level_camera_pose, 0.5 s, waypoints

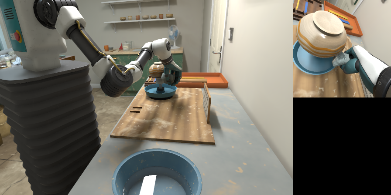R 112 298 973, -9 100 -2, 71 8 70, 0, tips 15 47 121, 22 59 125, 4 55 125, -13 51 122, -28 54 109. Base. Camera 412, -2 36 93, 100 5 0
R528574493491600498571508570000t500500500i500500500m500500500r500500500l500500500 B500500500

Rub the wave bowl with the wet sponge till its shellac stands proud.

R535575499491599495561510579000t504518491i498484494m501493497
